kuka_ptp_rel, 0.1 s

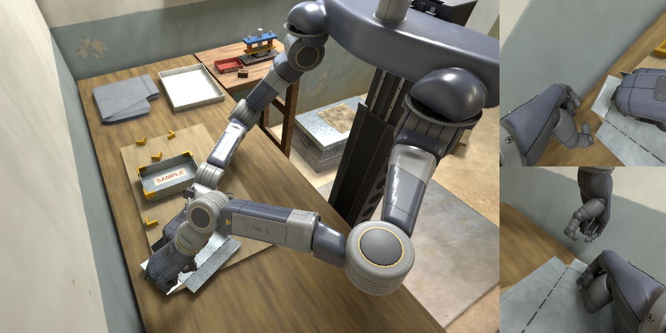R joints 25 37 -72 73 24 -22 25, 596 40 24, 31 40 -86, 81 37 46, 0, tips 21 44 80, 17 48 125, 6 44 75, -10 40 66, -23 39 60. L joints 24 80 -96 71 52 -59 48, 628 104 85, -2 10 -99, -99 16 3, 22, tips 17 -21 107, 17 -73 107, 6 -44 74, -10 -40 66, -22 -39 60. Torso joints 569. Base. Camera 609 437 761, -33 -61 -72, -88 48 0

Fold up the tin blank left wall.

R: PTP_REL {A1 0.05, A2 0.03, A3 0.01, A4 0.17, A5 -0.01, A6 -0.16, A7 0.02}
L: PTP_REL {A1 -3.30, A2 0.77, A3 -0.41, A4 -5.05, A5 2.67, A6 -1.85, A7 -1.16}
L: GRIP(22.2)
SET_torso({t1 -0.9})
